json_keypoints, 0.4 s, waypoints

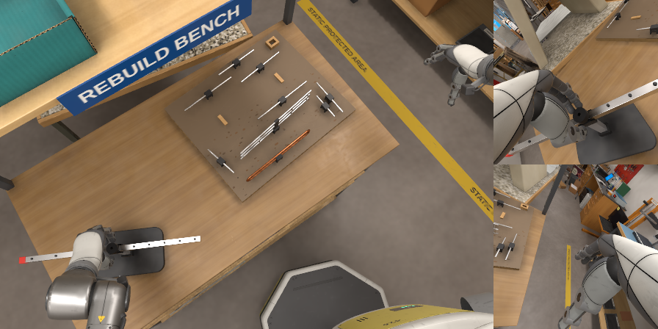R 632 -297 276, 0 0 -100, 100 0 0, 104, tips 9 -10 133, 25 112 135, 7 113 135, -11 113 131. L 420 610 158, -2 1 -100, -100 -4 2, 31, tips 15 -27 134, 26 -75 135, 7 -74 135, -11 -43 70. Base. Camera 272 295 1098, 29 -7 -95, -23 -97 0
{"right": {"points": [632.4, -296.4, 395.5, 570.3, -296.5, 275.7, 694.0, -296.5, 275.4], "thumb": [8.8, -10.0, 133.1], "index": [24.9, 112.2, 134.9], "middle": [6.5, 112.7, 135.3], "ring": [-11.4, 113.1, 131.3]}, "left": {"points": [422.4, 609.2, 278.3, 394.3, 609.2, 158.8, 445.2, 611.1, 157.7], "thumb": [14.8, -27.3, 133.6], "index": [25.7, -74.6, 135.4], "middle": [6.9, -74.1, 135.0], "ring": [-10.9, -43.5, 70.2]}, "base": [0.0, 0.0, 0.000]}

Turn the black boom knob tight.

{"left": {"points": [421.9, 606.3, 279.4, 401.7, 590.6, 159.4, 441.5, 622.4, 159.3], "thumb": [14.3, -27.2, 134.3], "index": [26.1, -74.3, 135.4], "ring": [-10.9, -43.5, 71.2]}, "base": [-0.2, 0.1, 0.000]}
